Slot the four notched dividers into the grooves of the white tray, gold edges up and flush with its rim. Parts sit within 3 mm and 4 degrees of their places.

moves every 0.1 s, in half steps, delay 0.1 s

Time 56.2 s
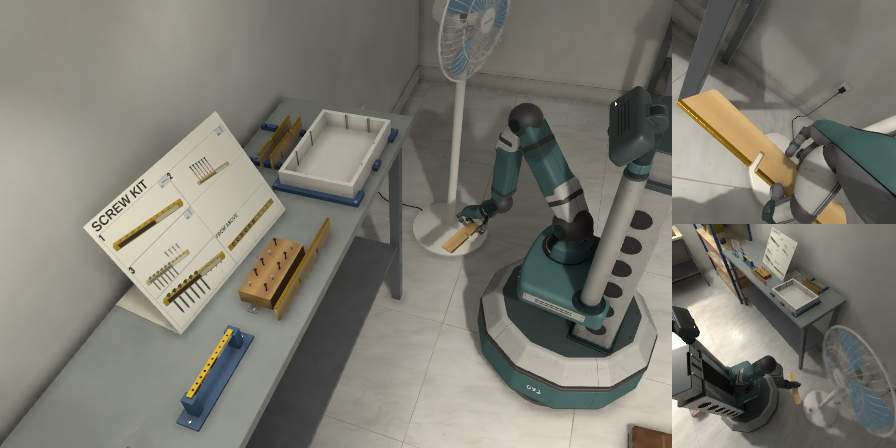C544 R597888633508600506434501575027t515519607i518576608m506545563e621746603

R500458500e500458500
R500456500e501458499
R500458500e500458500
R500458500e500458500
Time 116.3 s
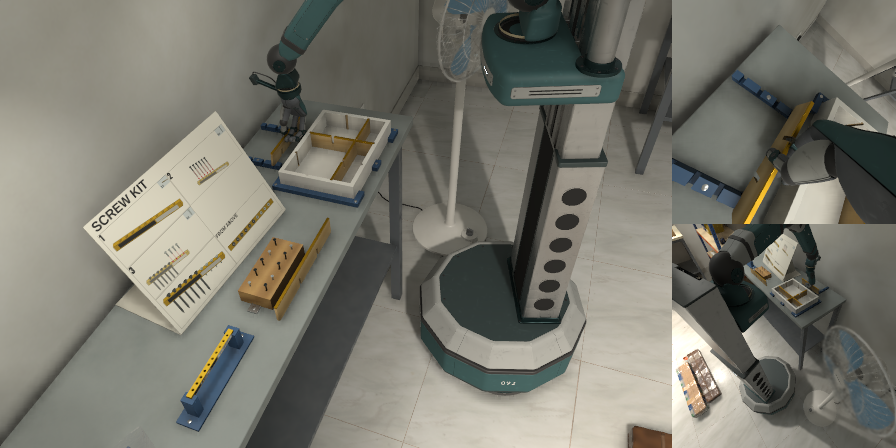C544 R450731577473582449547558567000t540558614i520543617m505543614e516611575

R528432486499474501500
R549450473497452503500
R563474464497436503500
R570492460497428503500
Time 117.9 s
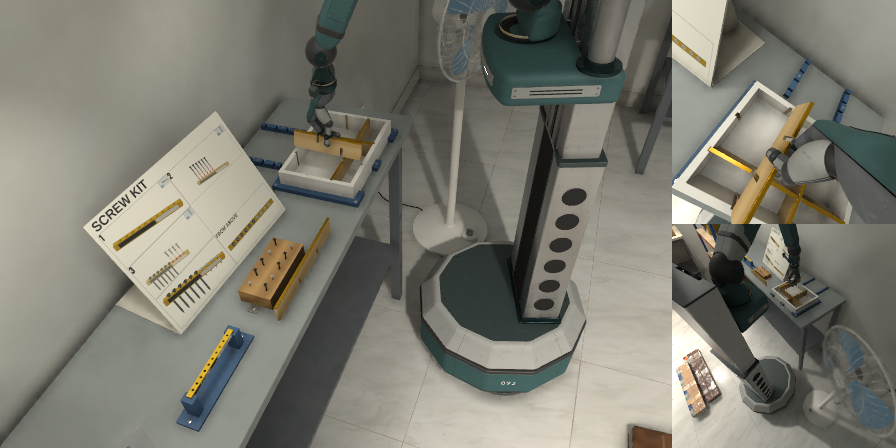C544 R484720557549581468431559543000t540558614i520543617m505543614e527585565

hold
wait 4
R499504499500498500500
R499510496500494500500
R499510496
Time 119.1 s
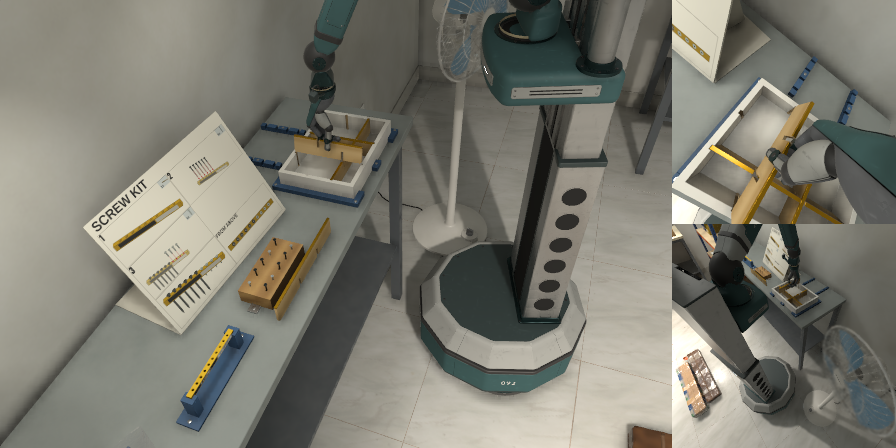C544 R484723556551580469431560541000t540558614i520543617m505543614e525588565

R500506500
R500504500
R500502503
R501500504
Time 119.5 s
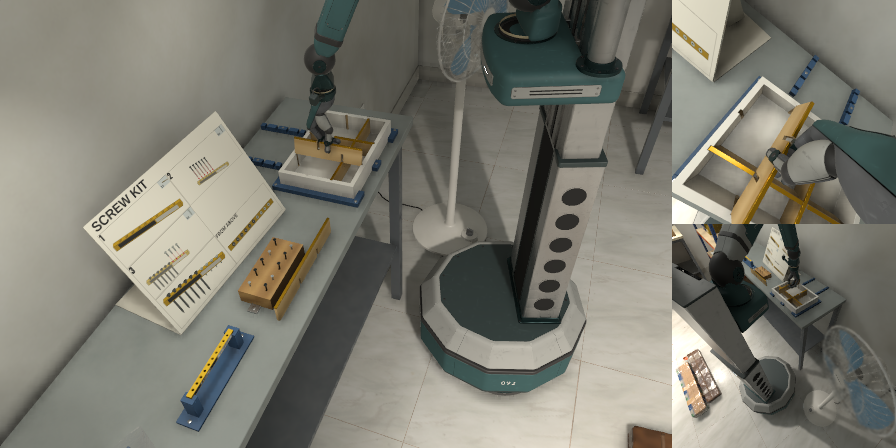C544 R484724556551580469431560541000t540558614i520543617m505543614e525589565

R503500503
hold
R501502499
R501504499
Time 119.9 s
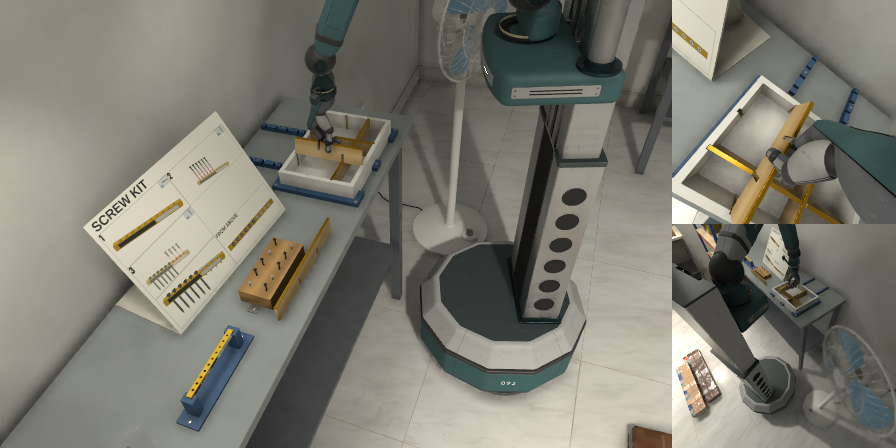C544 R484724557551580469431560541000t540558614i520543617m505543614e525589565

hold
R497502500
R496502501
R496502501
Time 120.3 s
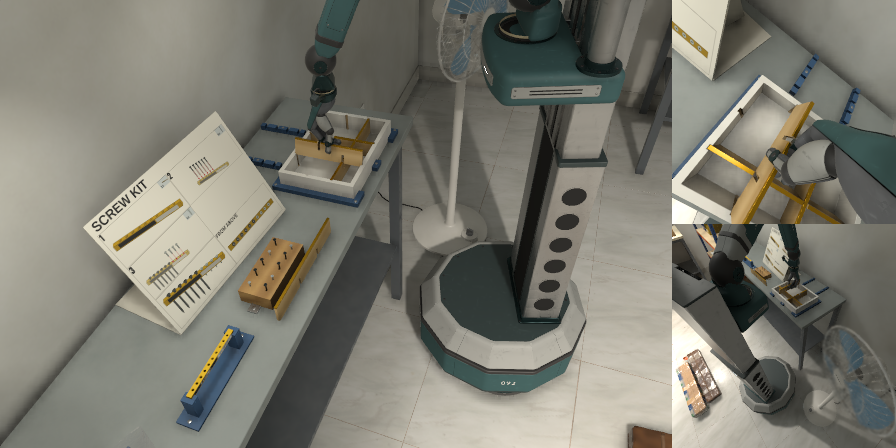C544 R484725556551580469431560541000t540558614i520543617m505543614e524590565

hold
R500502500
R501504499
hold
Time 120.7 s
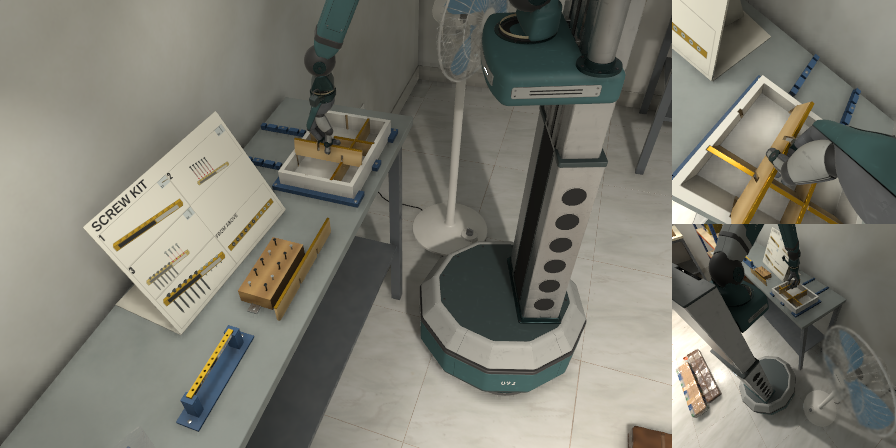C544 R483725556551580469431559541000t540558614i520543617m505543614e524590565

hold
hold
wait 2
R500500497500498500500
R497500494
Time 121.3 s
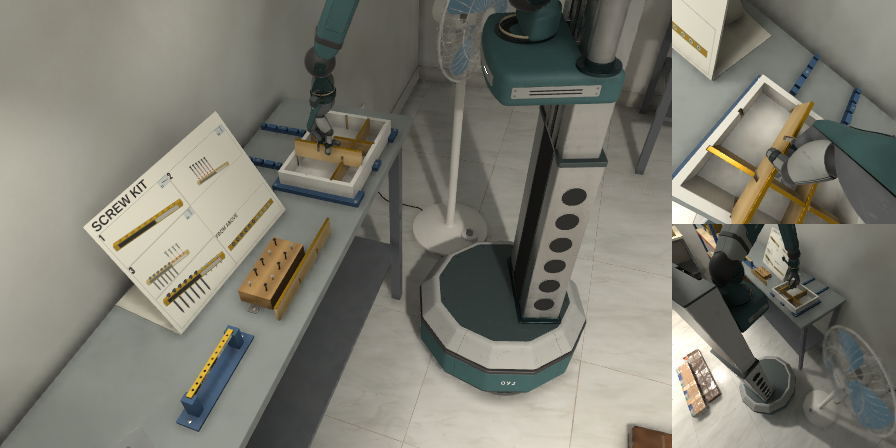C544 R484726556551580469431560541000t540558614i520543617m505543614e524590565

R496502493500498500500
R497504492
R497508492
R497510494
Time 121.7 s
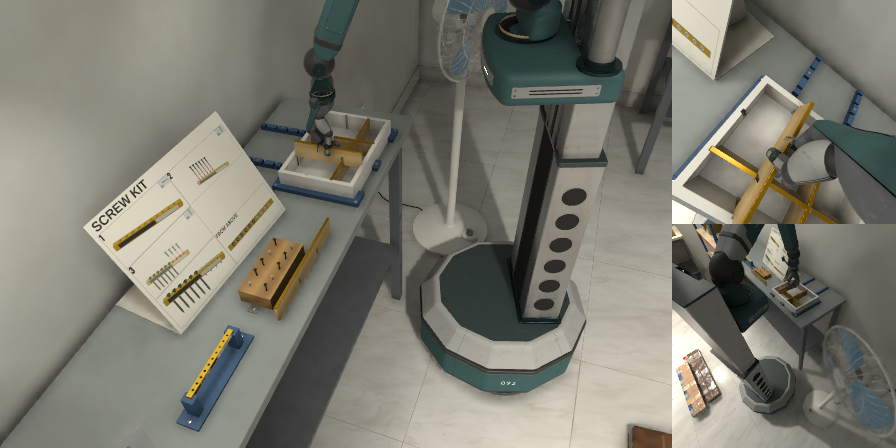C544 R483726555551580470431560540000t540558614i520543617m505543614e524591564

R497512497
R500512497
R499512496
R499512496
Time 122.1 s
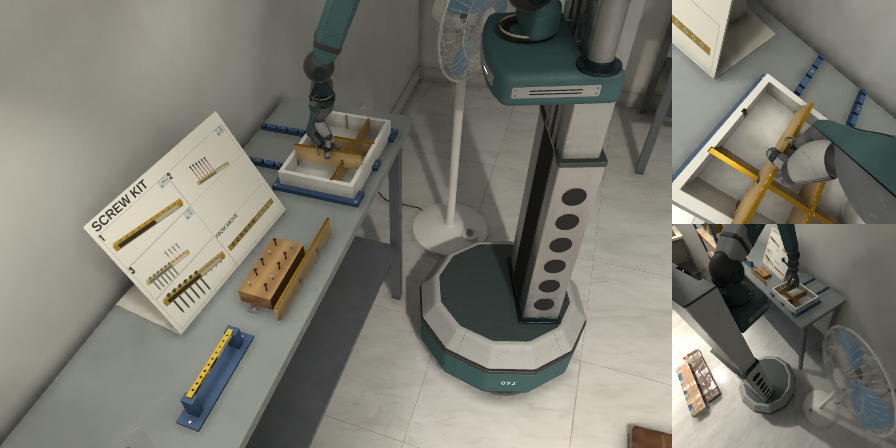C544 R483728555552580470431560540000t540558614i520543617m505543614e523593564

R500514497
R500514497
R499512499
R499512499
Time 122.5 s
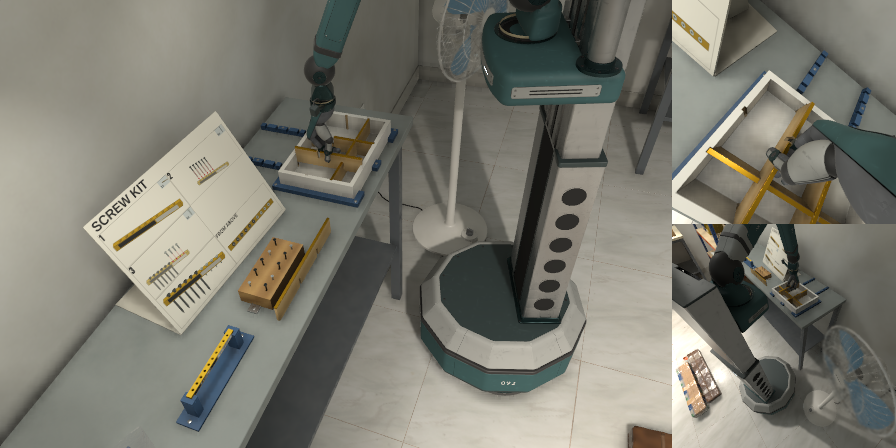C544 R483731555552580470430560540000t540558614i520543617m505543614e522595564

R499514499
R499514499
R499514499
R499514499
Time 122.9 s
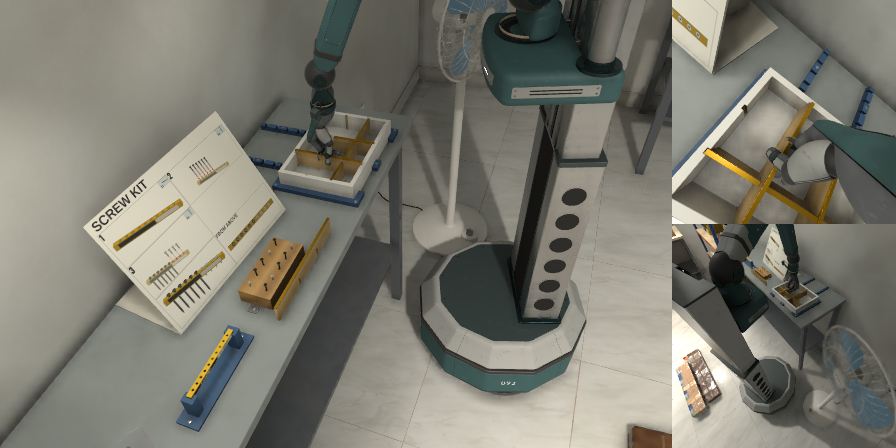C544 R483733555551580470430560540000t540558614i520543617m505543614e521597563

R500512497
hold
hold
Rt499497502
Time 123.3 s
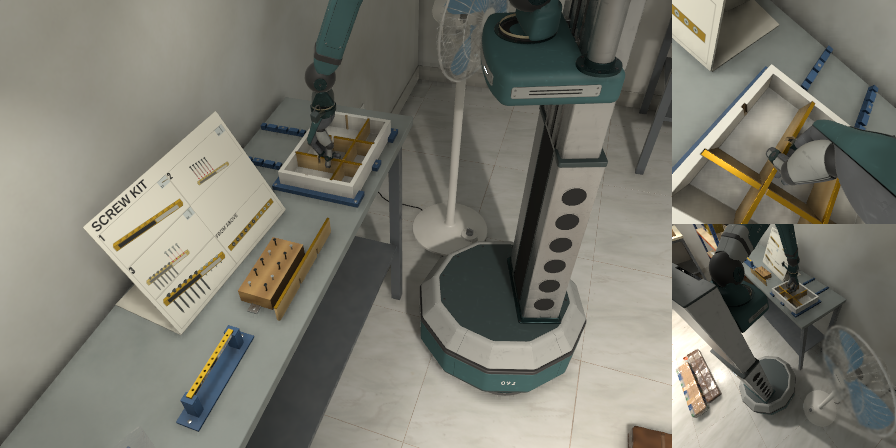C544 R483735555551580470430560540000t540558614i520543617m505543614e520598563

Rt513489502i500497498
Rt514485503i500496497
Rt514484503i500496498
Rt511498497i500497498
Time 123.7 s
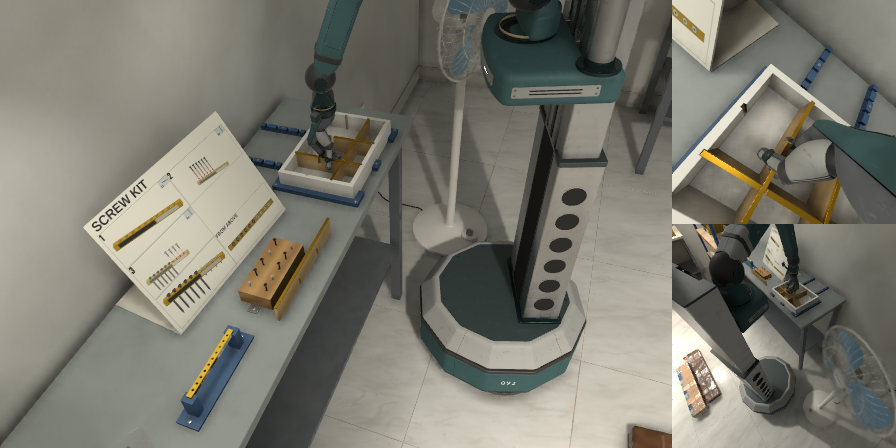C544 R483735555551580470430560540000t552547616i520541615m505543614e520598563

Rt509507493i500498499
Rt508512491i500499500
Rt507509492i501500500
Ri501501501
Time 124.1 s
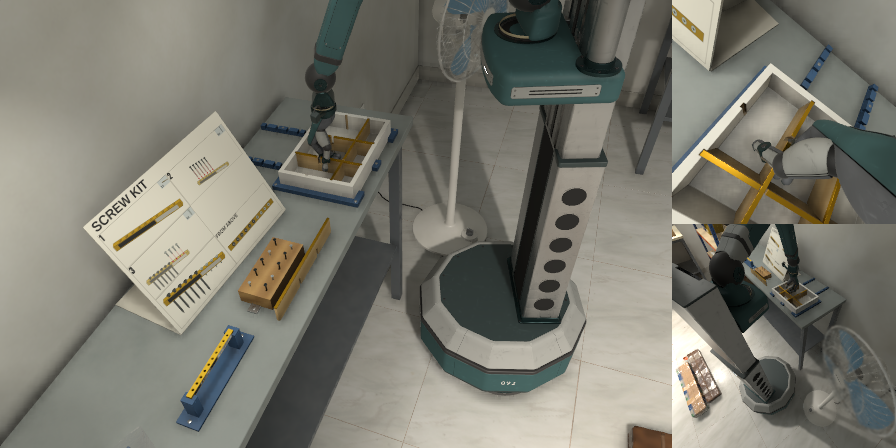C544 R483735555551580469431560540000t563552610i520540615m505543614e520598563

Ri501502501
hold
R497498494t500501500i500502501
R497496497i499501500
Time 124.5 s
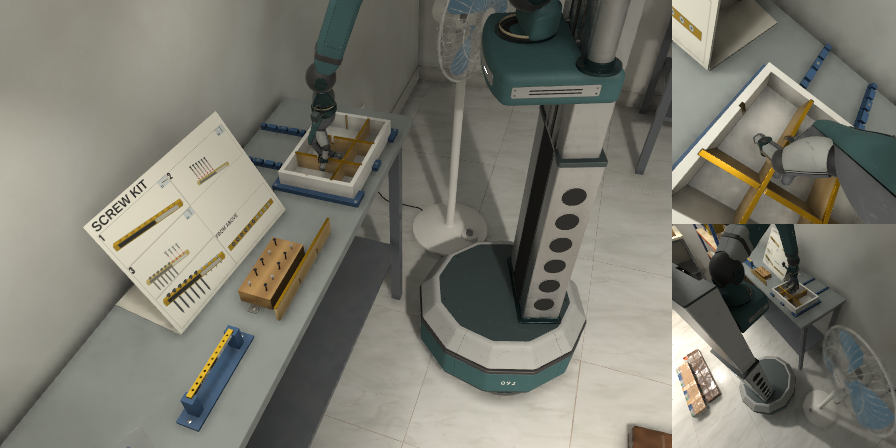C544 R483735555551580469431560541000t567555606i521542616m505543614e520598564

R500486500
R501470504500500500500
R503446506i500499499
R501426499500504500500t498500501
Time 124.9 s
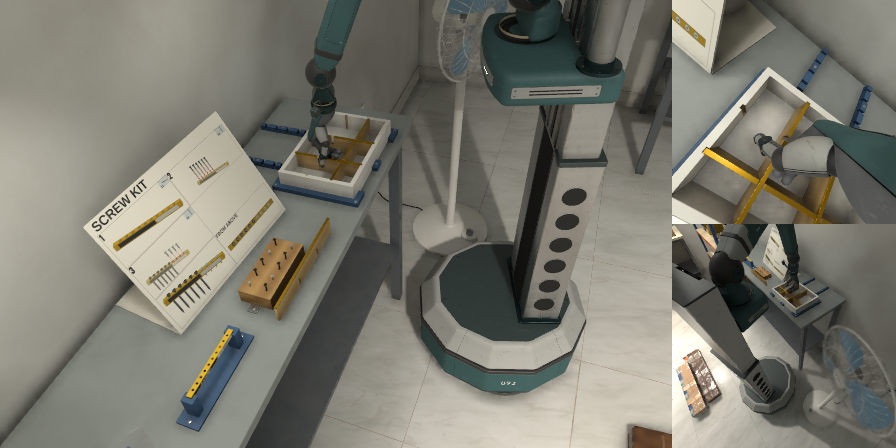C544 R483731555551580469431560541000t567555606i520542616m505543614e521596564

R498428467500518500500t495499503i500499500
R495442431500532500500t494499503
R492468400499546499500t495499503
R490490381499558499500
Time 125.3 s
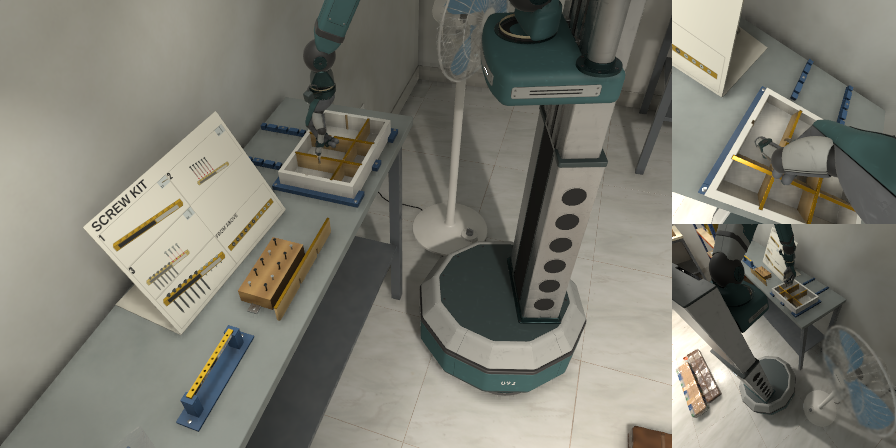C544 R482717545544581461438559552000t562555609i520541616m505543614e528585560

R489500374499562499500t498499501
R487500373499562499500
R487500373499562499500
R486500374500562500500
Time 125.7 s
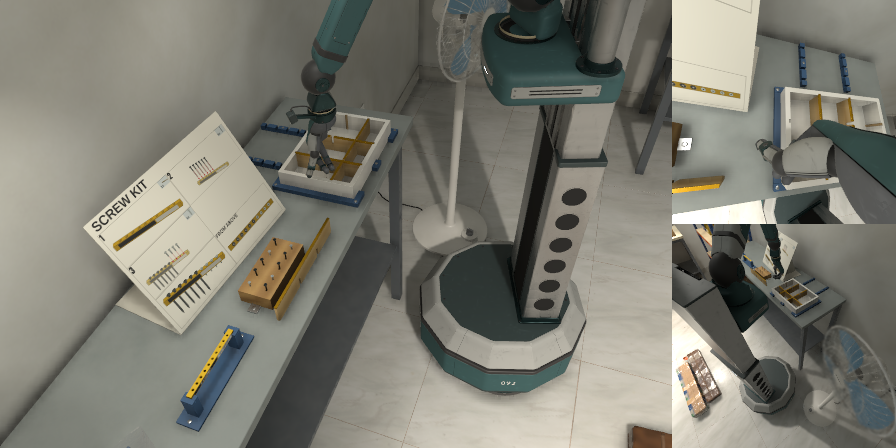C544 R479717517523580444469560573000t559554611i520541616m505543614e530586545

R485500376500562500500
R485500376500562500500
R483500374500562500500
R483500374500562500500
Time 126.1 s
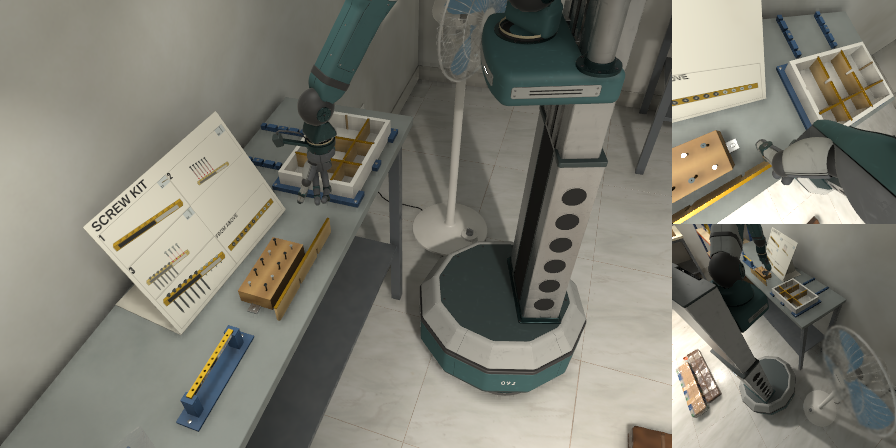C544 R475717493500580440501560580000t559554611i520541616m505543614e532592530

R480504374499562501500
R482512384499558501500
R488532418500542500500
R492548456500522500500
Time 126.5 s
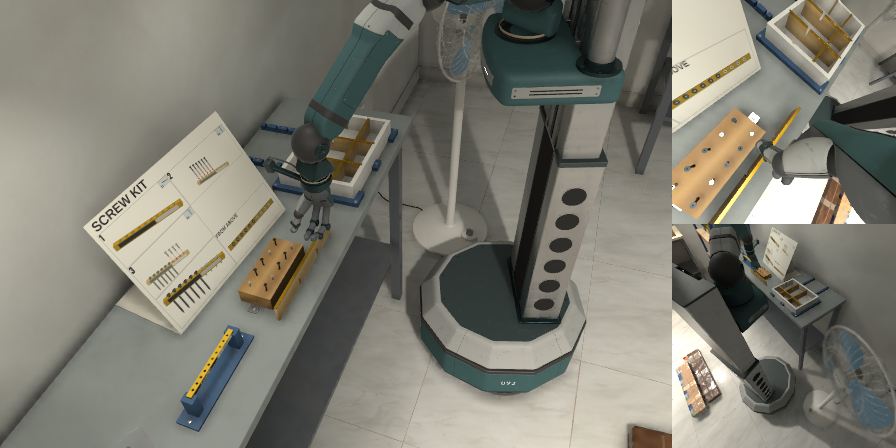C544 R470719464471580447538560570000t559554611i520541616m505543614e534606516

R494542483499508501500
R497528497
R500514503
hold
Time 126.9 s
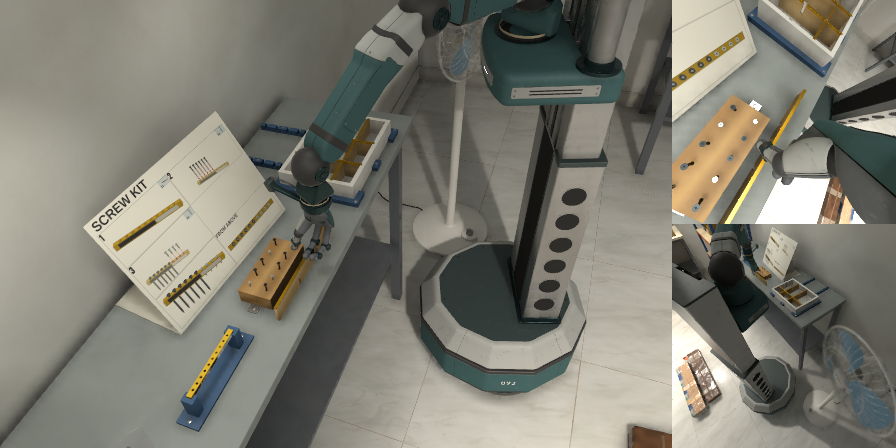C544 R469727460468580449543560568000t559554611i520541616m505543614e534618512

hold
hold
hold
R500508500500502500500
R499520501
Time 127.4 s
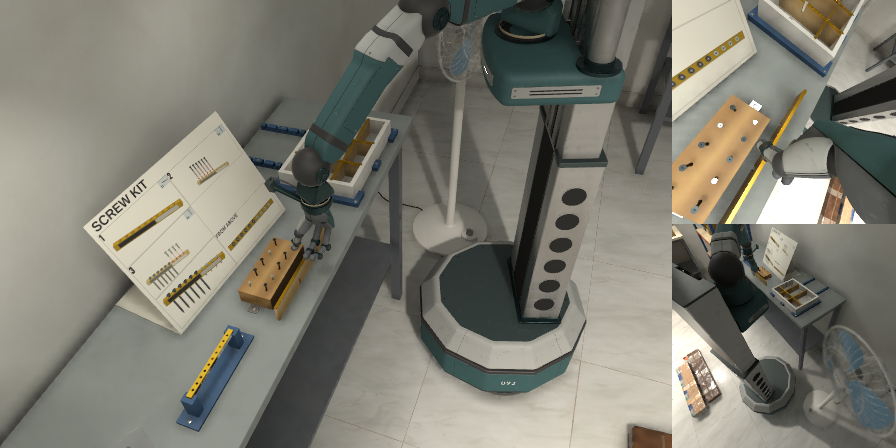C544 R469727460468580449543560568000t559554611i520541616m505543614e534618512

R499530501
R499534501
R501532501
R500524500
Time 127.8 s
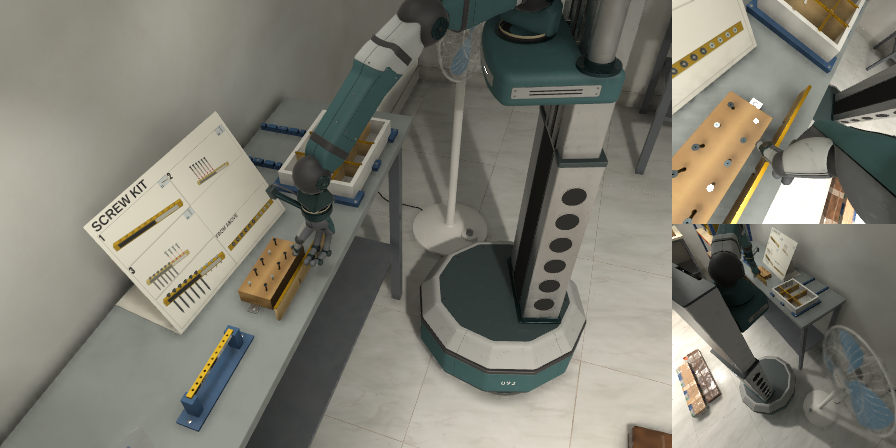C544 R469733461468580450543560567000t559554611i520541616m505543614e533623512

R500516500
R500510500
hold
hold
